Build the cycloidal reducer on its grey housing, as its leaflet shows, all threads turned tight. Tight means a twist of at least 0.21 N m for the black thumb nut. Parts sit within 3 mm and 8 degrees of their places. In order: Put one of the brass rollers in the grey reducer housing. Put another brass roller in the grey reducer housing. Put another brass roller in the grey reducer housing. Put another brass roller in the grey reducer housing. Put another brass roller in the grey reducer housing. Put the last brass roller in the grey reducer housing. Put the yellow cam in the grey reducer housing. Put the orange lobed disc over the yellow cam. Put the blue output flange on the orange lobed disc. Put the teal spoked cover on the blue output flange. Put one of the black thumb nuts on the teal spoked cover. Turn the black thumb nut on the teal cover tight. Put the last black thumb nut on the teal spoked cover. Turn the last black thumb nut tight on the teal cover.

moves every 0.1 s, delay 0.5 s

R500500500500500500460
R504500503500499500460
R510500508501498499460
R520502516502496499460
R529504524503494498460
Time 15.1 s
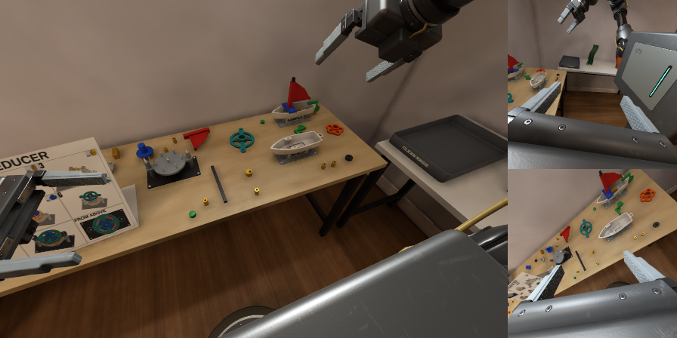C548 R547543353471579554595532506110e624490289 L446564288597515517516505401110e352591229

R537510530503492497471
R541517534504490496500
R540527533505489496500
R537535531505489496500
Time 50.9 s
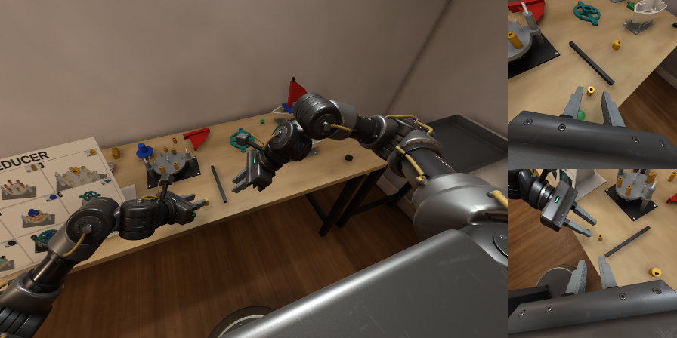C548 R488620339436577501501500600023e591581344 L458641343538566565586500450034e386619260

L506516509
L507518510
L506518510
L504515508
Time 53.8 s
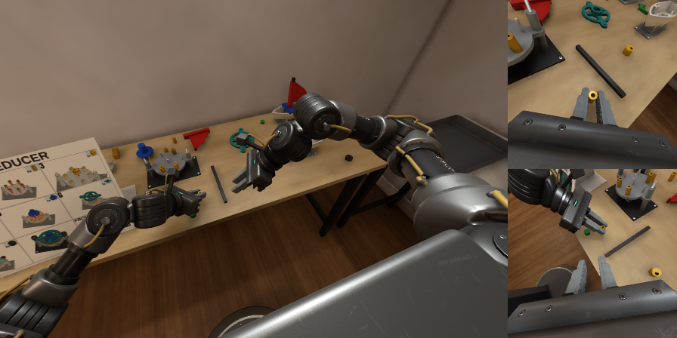C548 R488620339436577501501500600023e591581344 L457644353533565568590499457015e391621263

L453486542500478500500
L452494542500478500500
L453502541500479500500
L457508536500481501500
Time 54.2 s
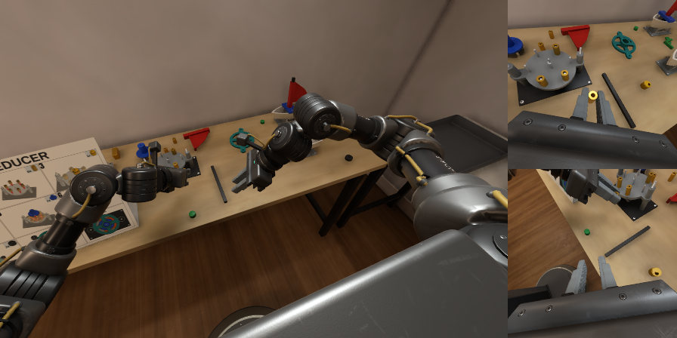C548 R488620339436577501501500600023e591581344 L443628366513565574599499483015e392611275

L468514527500485501500
L479518517501489501500
L490517508501494501500
L496514502
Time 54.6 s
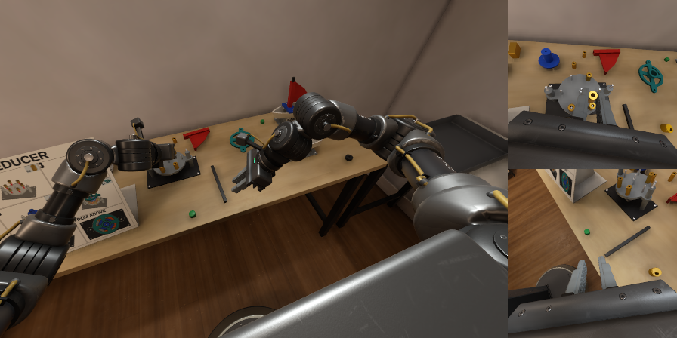C548 R488620339436577501501500600023e591581344 L426622382492566575599499511015e394602283

L499509500
L500506499
hold
hold
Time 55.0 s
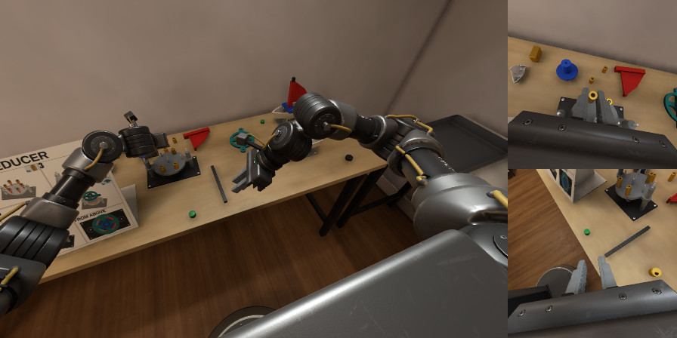C549 R488620339436577501501500600023e591581343 L413626394476566571595500532015e395596288

hold
L501502500
L502505501
L502506501
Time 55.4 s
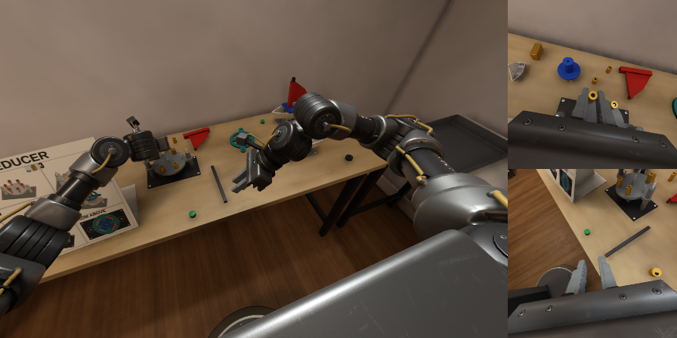C548 R488620339436577501501500600023e591581344 L412630395474566571594500534015e395596288

L501506501
L500506500
L500507500
L500509500
L500510499
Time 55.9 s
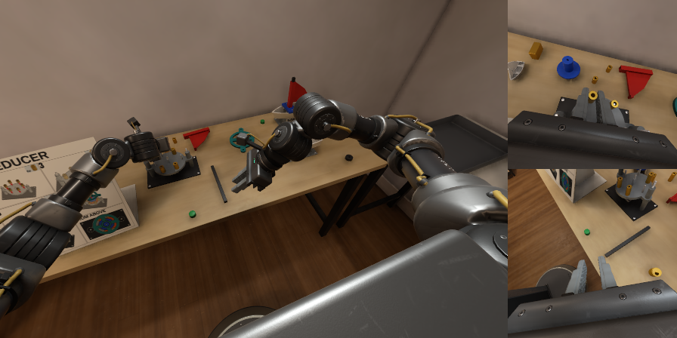C548 R488620339436577501501500600023e591581344 L413631395474566571594500534015e395596288

L500510499
L500510499
L500508499
L500505499
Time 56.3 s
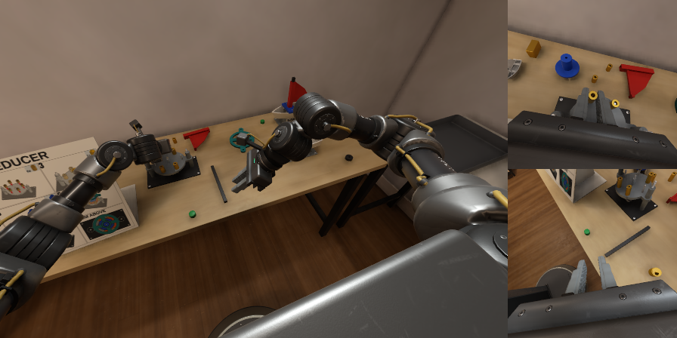C548 R488620339436577501501500600023e591581344 L413633395474565571594500534015e395597287

hold
hold
hold
L500503499499500499510
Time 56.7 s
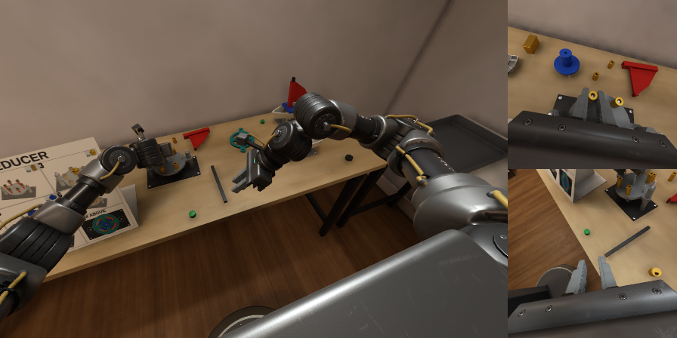C549 R488620339436577501501500600023e591581344 L413637395474566571594500534015e395598287

L500503499499500499508
hold
hold
hold
hold
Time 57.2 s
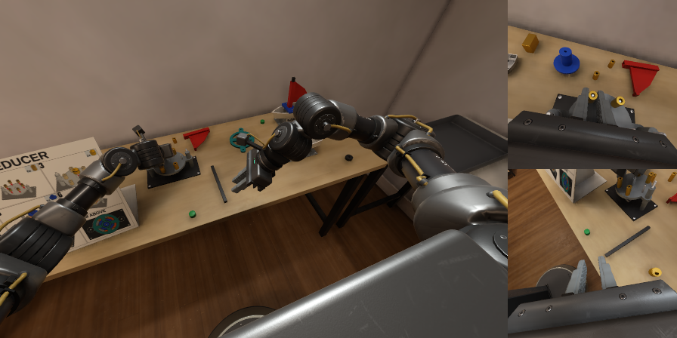C548 R488620339436577501501500600023e591581344 L413638395474565571594500534015e395598287

hold
hold
hold
hold
L500491500
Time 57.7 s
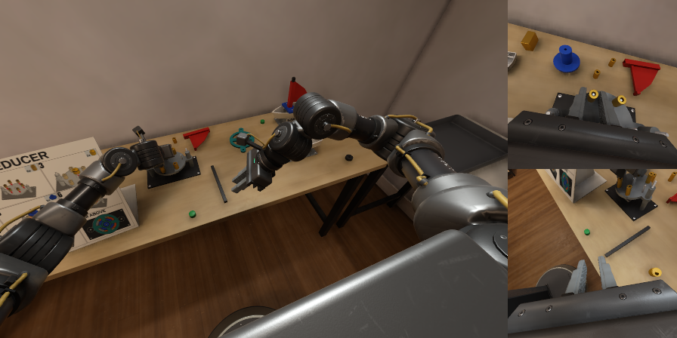C548 R488620339436577501501500600023e591581344 L413639395475566571594500534023e395598287

L500481500
L500468500500503500500
L501459500499506500500
L502449500498511500500e498485507
L503443501497514500500e500480511
L503440500497515499500
L503439500497516499500
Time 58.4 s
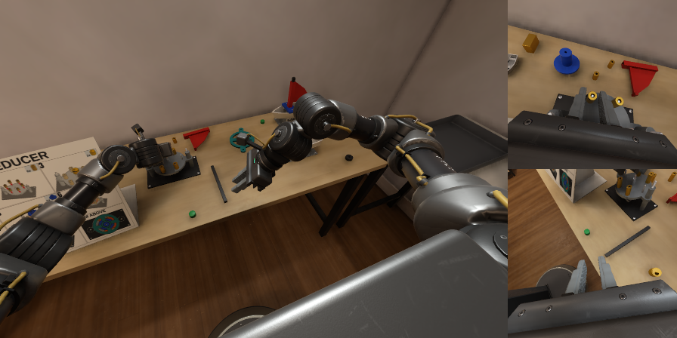C548 R488620339436577501501500600023e591581344 L413636395475566571594499534023e395597287

L502439496497516499500
L499441490497516500500
L495445479497516500500e481453502
L491452468497516500500e462447487
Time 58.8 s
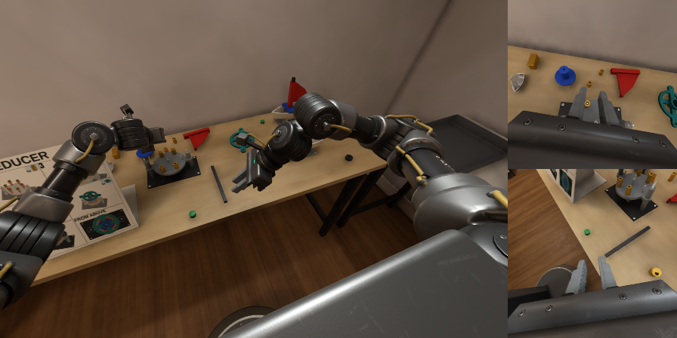C548 R488620339436577501501500600023e591581344 L414618395483567572597500522023e394592290

L486463456497516500500e448446472
L483474447496515500500e445456461
L481485442496516500500e450469457
L481491441496516500500e453476452
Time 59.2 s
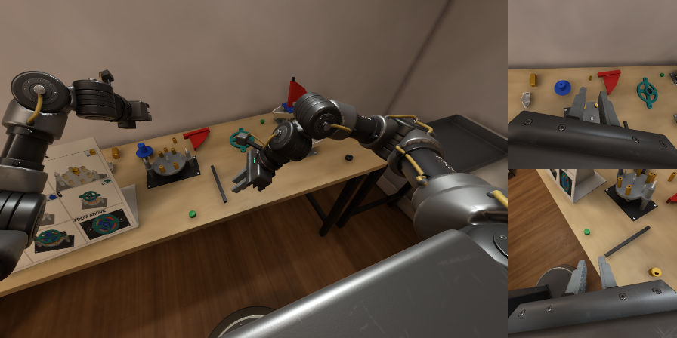C549 R488620339436577501501500600023e591581344 L414595393499570572600500502023e393578295

L481497441496516501500e456480447
L482499442496516501500e461478445
L484501446497515500500e468481447
L486501453497513500500e474484452
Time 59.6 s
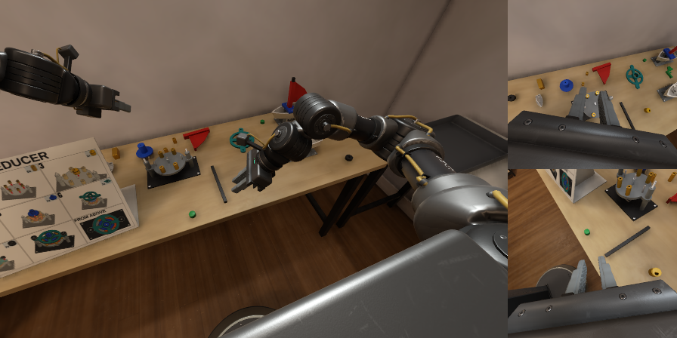C548 R488620339436577500501500600023e591581343 L409580379512572569598501482023e376560286

L489501465498510500500e483485463
L493501476498507500500e489488474
L496501488e494493485
L499501495
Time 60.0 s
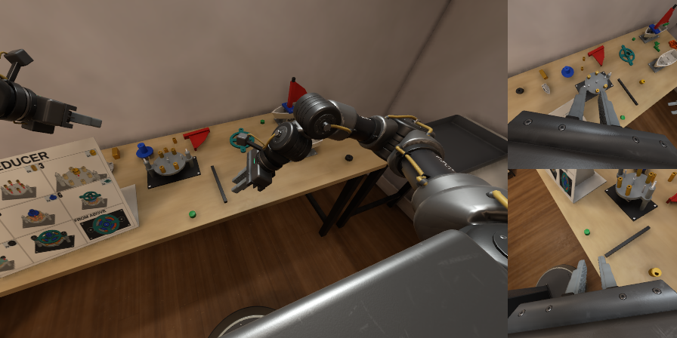C548 R488620339436577500501500600023e591581343 L402577357524575562593501462023e359551267

hold
hold
hold
R500498500 L500498500
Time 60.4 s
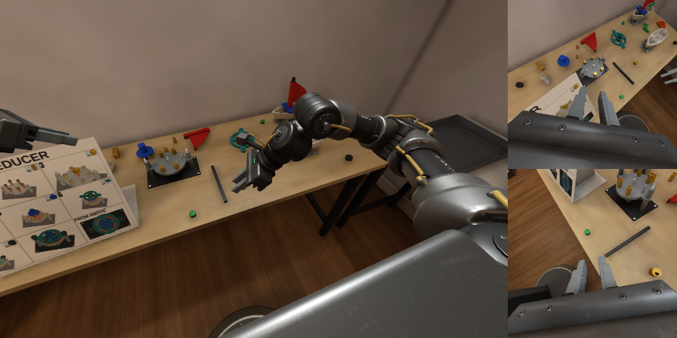C548 R488620339436577501501500600023e591581344 L397577343532576556587501450023e351546253

R500492500e500494499 L500492500e500492500
R500483500e500486499 L500483500e500483500
R500475500e500477500 L501475500e500475500
R500471499e499473501 L501470499e501473500
R500471499e500473501 L500471499e500474500
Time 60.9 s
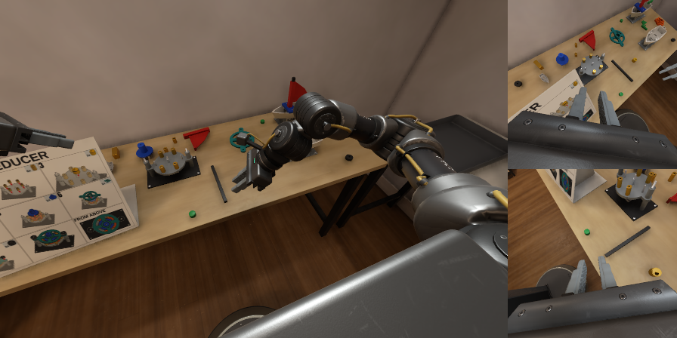C548 R488620339436577501501500600023e591581344 L396577341532577555586500449023e350545251

R500473500e500474500 L500474500e500475500
R500474500e500474500 L500475500e500475500
R500474500e500474500 L500474500e500474500
R500477500e501476499 L500477500e500476499
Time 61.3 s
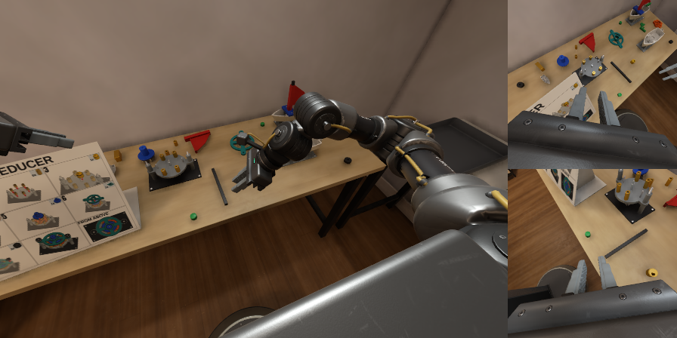C549 R488619339436577501501500600023e591581343 L396577341533577555586500449023e351545251

R500483500e502481498 L500484499e499480498
L500492500
hold
hold
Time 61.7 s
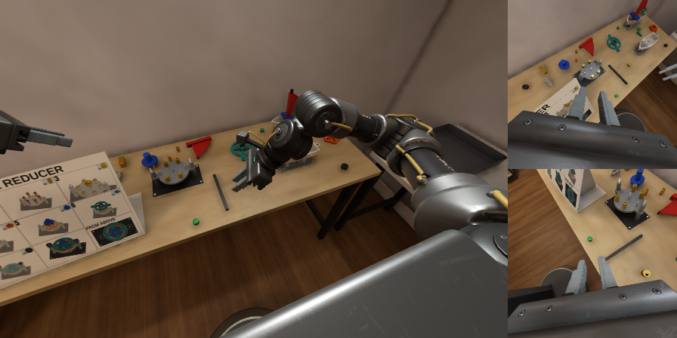C548 R488618339436577501501500600023e591581344 L396576341533577555586500449023e351544251

hold
hold
hold
B500500504
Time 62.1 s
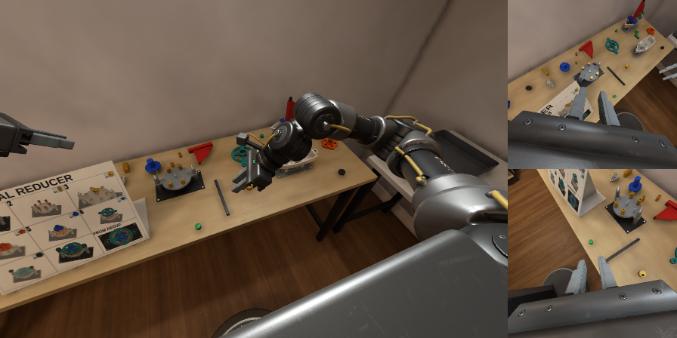C548 R488620339436577501501500600023e591582344 L396578341532577555586500449023e350545251

B500500517
B500500534
R498499499500499500500 L497500498 B500500551
R497499498 B500500563
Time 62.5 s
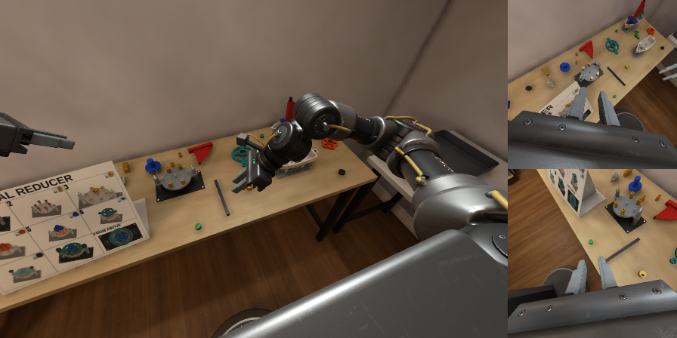C549 R488620339436577501501500600023e591582343 L396578341533577555586500449023e350545251

L497500497 B500500569
L499499498 B500500568
B500500563
B500500552
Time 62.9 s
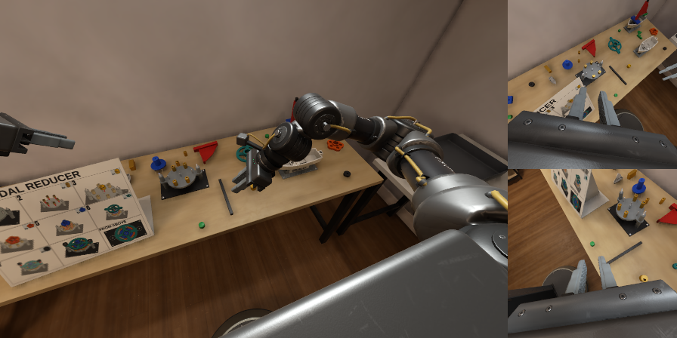C549 R488620339436576500501500600023e590582343 L396577341532577555586500449023e350545251

L502500501 B500500536
L502500501 B500500518
R502500501 L503500502 B505500505
B516500499
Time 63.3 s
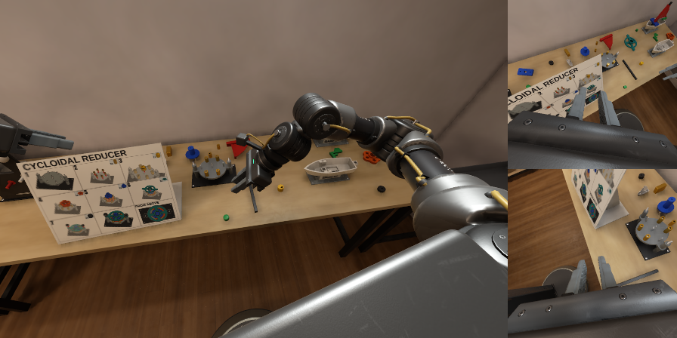C548 R488620339436577500500500600023e591582344 L396578341533577555586500449023e351545251

B529500499
B541500500
B552500501
B559500500
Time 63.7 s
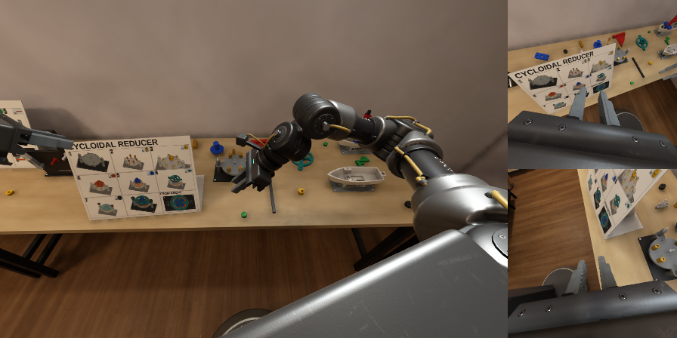C548 R488620339436577500500500600023e591582344 L396578341533577555586500449023e351545251

B565500500
B566500500
B566500501
B561500501
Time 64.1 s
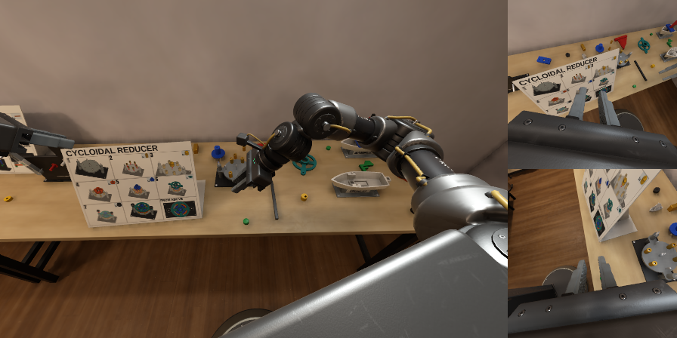C548 R488620340435576500500500600023e590582345 L396577342532577556586500449023e349545252

B554500501
B545500500
B533500500
B519500500
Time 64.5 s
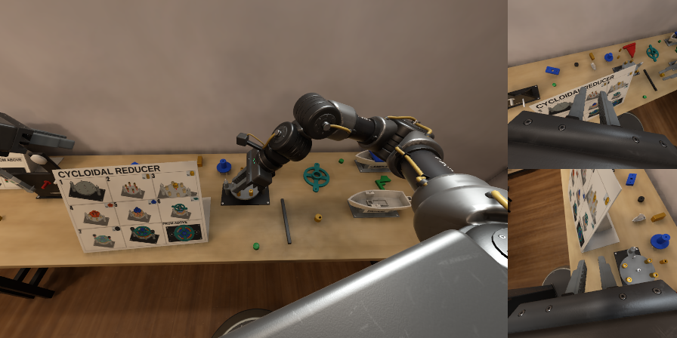C548 R488620339436577500500500600023e591582343 L396577341533577555586500449023e350545251

B507500497
B501500486
B499500469
R502500500500501500500 L502499501 B499500452
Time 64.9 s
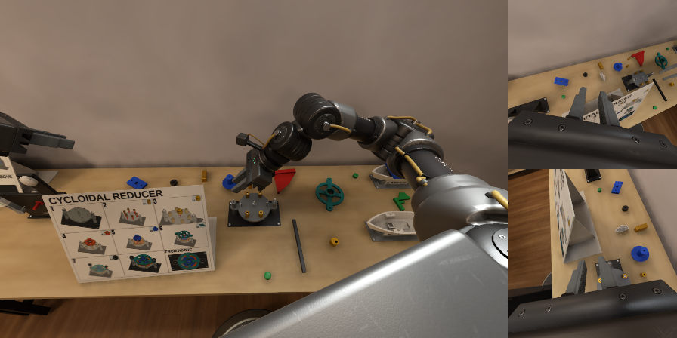C549 R488620339436577500500501600023e592582342 L397578341533577555586500449023e351545250

R503501503 L503501505 B500500439
B500500431
L503500501 B500500430
R501499498 B500500436
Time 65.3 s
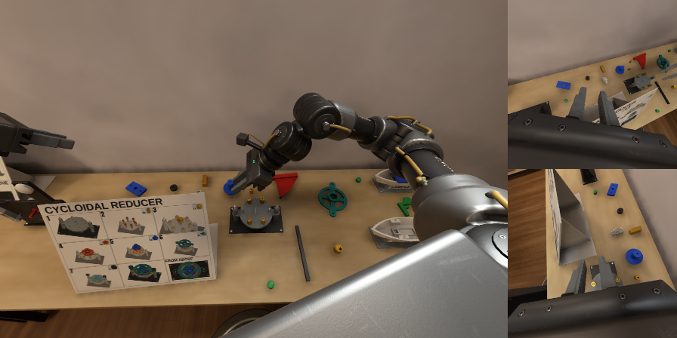C548 R488620339436577500500500600023e591582343 L396578341533577555586500449023e351545251

B500500447
B500500462
R498500500 L497500499 B500500481
hold
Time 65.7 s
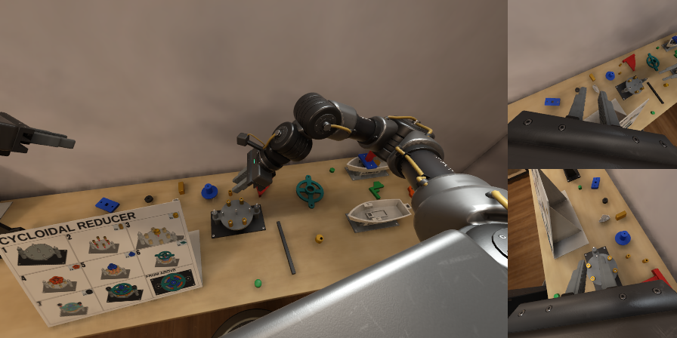C549 R489620339436577500501501600023e594582340 L397578342533577555586500449023e351545255

R497500499 L496500498
hold
hold
hold
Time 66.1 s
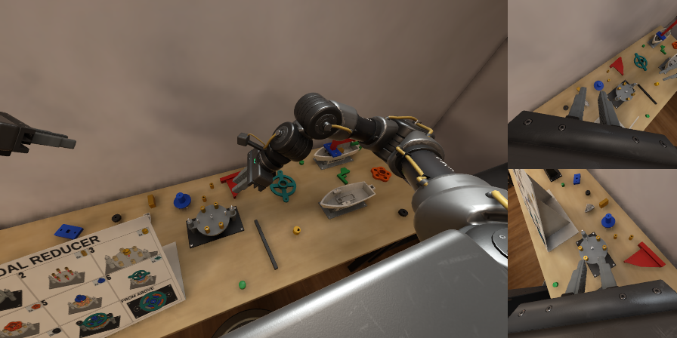C548 R489620339436577500501500600023e591582343 L397577342532577555586500449023e350545252

hold
hold
hold
R495500505500501500511
